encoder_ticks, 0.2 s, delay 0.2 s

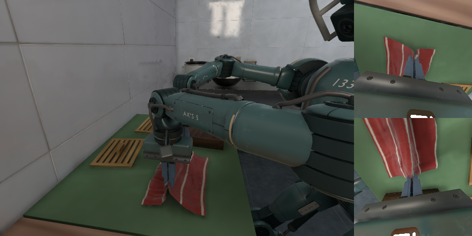R joints 101 24 -102 86 -80 84 -22, 503 -89 75, 0 0 -100, 99 -14 0, 3. L joints 98 27 -99 79 98 -86 -48, 537 134 76, 0 0 -100, 99 -16 0, 2. Torso joints 287. Base. Camera 489 530 398, 6 -93 -35, -100 -6 -2
3194,2322,891,3024,1142,3000,1800,3,3166,2360,922,2949,3163,1067,1496,2,287,0,0,2048

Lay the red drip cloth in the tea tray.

3272,2310,945,2975,1208,3103,1771,5,3245,2346,969,2909,3215,966,1488,2,288,0,0,2048
